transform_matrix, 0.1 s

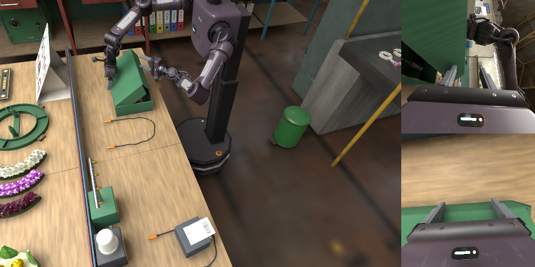R 659 -98 74, 27 0 -96, -1 -100 0, 110. L 445 -61 212, 72 -69 4, -6 0 100, 55. Base. Camera 680 1289 1187, -29 -57 -76, -93 35 9
right matrix: 0.962 -0.009 0.272 0.659 -0.010 -1.000 0.002 -0.098 0.272 -0.005 -0.962 0.074; gripper: 0.110
left matrix: 0.691 -0.060 0.720 0.445 0.722 0.001 -0.692 -0.061 0.041 0.998 0.044 0.212; gripper: 0.055
base: 0.000 0.000 0.000

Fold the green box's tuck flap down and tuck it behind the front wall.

right matrix: 0.965 0.011 0.261 0.655 0.012 -1.000 -0.001 -0.098 0.261 0.004 -0.965 0.070
left matrix: 0.665 0.064 0.744 0.451 0.746 -0.004 -0.666 -0.061 -0.040 0.998 -0.050 0.205; gripper: 0.056
